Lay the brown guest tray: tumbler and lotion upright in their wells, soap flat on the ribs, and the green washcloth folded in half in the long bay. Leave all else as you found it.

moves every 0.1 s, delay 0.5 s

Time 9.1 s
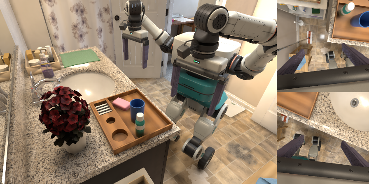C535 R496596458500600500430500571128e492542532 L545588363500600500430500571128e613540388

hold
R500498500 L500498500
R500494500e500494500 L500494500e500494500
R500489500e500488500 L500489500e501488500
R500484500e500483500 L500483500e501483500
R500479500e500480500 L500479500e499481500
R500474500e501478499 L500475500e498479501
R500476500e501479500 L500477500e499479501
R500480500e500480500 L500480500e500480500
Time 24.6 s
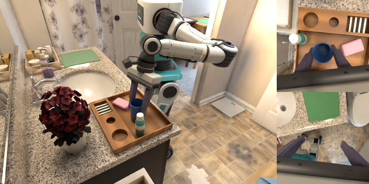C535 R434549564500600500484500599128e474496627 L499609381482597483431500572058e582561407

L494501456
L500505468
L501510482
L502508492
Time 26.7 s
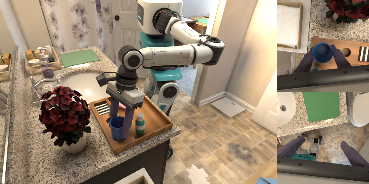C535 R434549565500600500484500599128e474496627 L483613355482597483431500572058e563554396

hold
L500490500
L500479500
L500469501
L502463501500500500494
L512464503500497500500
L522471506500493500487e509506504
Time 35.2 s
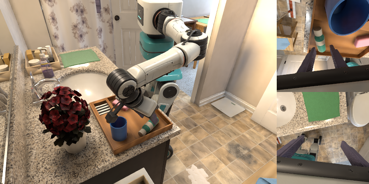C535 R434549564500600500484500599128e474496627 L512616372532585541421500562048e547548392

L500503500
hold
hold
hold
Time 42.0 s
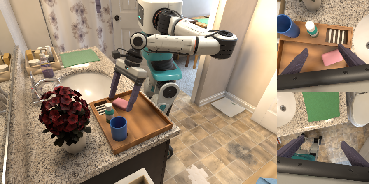C535 R434549564500600500484500599128e474496627 L481611394474594479428496569104e573550400

L500499509506496493500
L500499505
L500500502
L501501500500500500500
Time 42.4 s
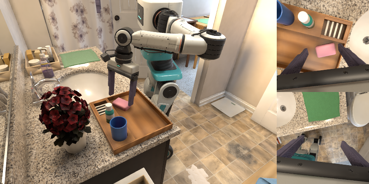C535 R434549564500600500484500599128e474496627 L481611401494600494419498559104e560548395

hold
L500500500
hold
L500505500
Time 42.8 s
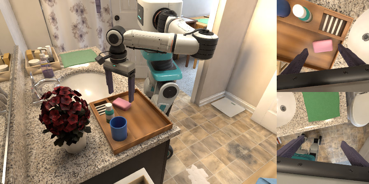C535 R434549564500600500484500599128e474496627 L481611404500600499417500556104e556548394

L500516500
L500523500
L500523500
L499517500500500500468
L499509500
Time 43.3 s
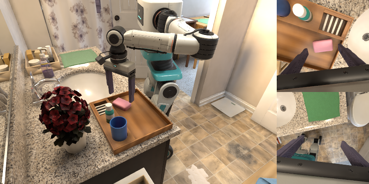C535 R434549564500600500484500599128e474496627 L481611404500600499417500556104e556548394

L500504500
hold
hold
hold
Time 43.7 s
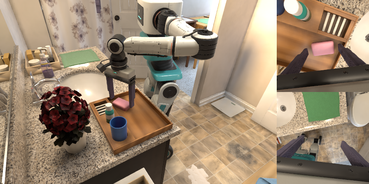C535 R434549564500600500484500599128e474496627 L482621404501600500417501556104e555548394

hold
L500486500500500500490e502503502
L499474500e502504501
L494471498500504500500
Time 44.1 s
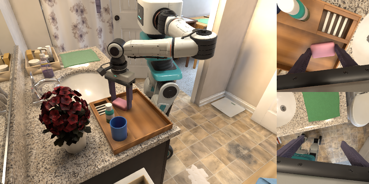C535 R434549564500600500484500599128e474496627 L481622404501600499417501556079e555548393

L488475495500508500500
L481486491500512500500
L475496489500516500500
L472501487500518500500
L472502487500518500500
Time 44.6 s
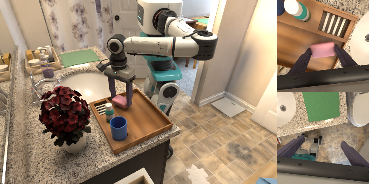C535 R434549564500600500484500599128e474496627 L481615404500600499418500557079e555549393

L478503490499517500500
L484504493499514501500
L489508495500508501500
L493512497
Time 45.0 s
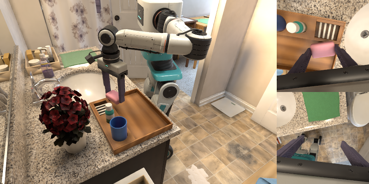C535 R434549564500600500484500599128e474496627 L472610400500600500431500573079e545547392

L497509498
hold
L500500500
hold
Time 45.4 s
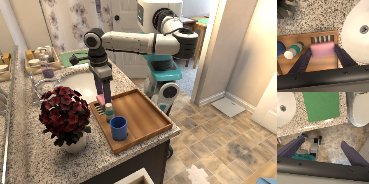C535 R434549564500600500484500599128e474496627 L463612396500600500450500587079e537546391

hold
L500503501
L500507501
L500507500
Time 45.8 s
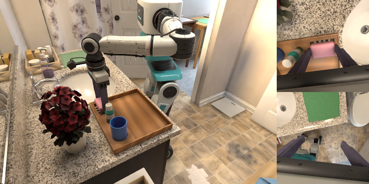C535 R434549564500600500484500599128e474496627 L461615395500600500451500587079e536547391

L499506500500500500513
L500504500
L500503500
hold
hold
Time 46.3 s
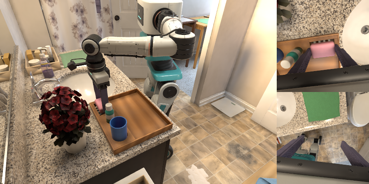C535 R434549564500600500484500599128e474496627 L461617395500600500451500587079e536547391

hold
hold
hold
R495503501500503500500 L500487501
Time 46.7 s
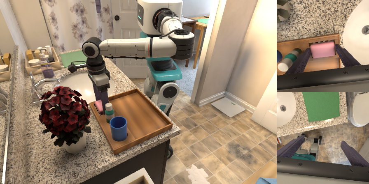C535 R434549564500600500484500599128e474496627 L461619395500600500451500587092e536547391

R489506502500507500500 L499474503500499500500
R483510503500510500500 L495469512500498500500
R479512503500512500500 L490472523500495500493
R477513504500514500500 L485483530500490500500
R476513504500515500500 L483494536501485499487
R476514503500514501500e493502493 L481500542502483499500e471493503
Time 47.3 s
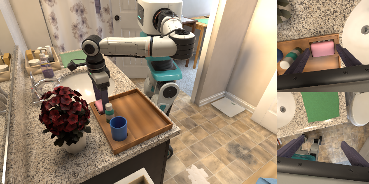C535 R432551565500600500489500599128e473497626 L461613396500600500450500587092e536547391

R476514503500514501500e493502493 L478501547502483500482
R477513504500514501500e492503493 L477500549502483500500
R477513504500514500500e491504492 L477501549502483499495
R476514503500515500500e490505491 L477501549502483500500
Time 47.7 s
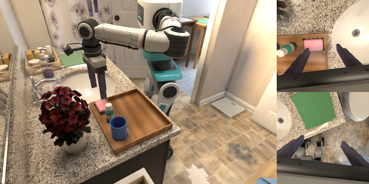C535 R422556567501600500510500599128e469499624 L455605409500600500438500578092e528545392

R476514503500515501500 L477501549501483500494
R477513504500514501500 L477501549501483500500
R477513504500514501500e487514495 L477501549502483500495
R478514504500514500500 L477501549502483500500
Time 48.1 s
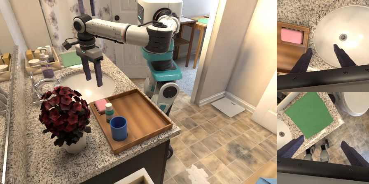C535 R412562568500600500532500595128e465500621 L446605430501600502420499560069e512542395

R479514503499514500500 L477501549502483501494
R481513503500514501500 L477500549502483501500
R484513503500514501500 L477500549502484500500
R485514502500514500500 L477500549502484500500e469496534
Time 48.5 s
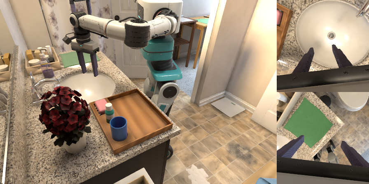C535 R402568570500600500552500585128e460504617 L436606452501600504407499537058e495541404

R484516502500514500466e491511494 L477501549501483500500e473495537
R481523502499511500500e489517493 L477501548501483501500
R478531502497508499460 L477501548501483501500
R479536502497507498460 L476500548502483501500
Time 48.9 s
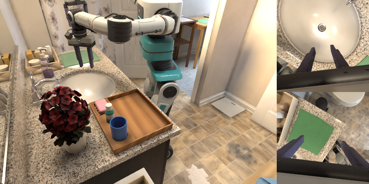C535 R393574571500600500570500572128e455508613 L426606474500600506401499512052e479540417

R482538502497507498460e486531494 L476500549502483501500
R485538502497507499460 L477500548501484500500
R488536502497507499475 L478501546501485500500
R491528500497505499500 L482501537501487501500
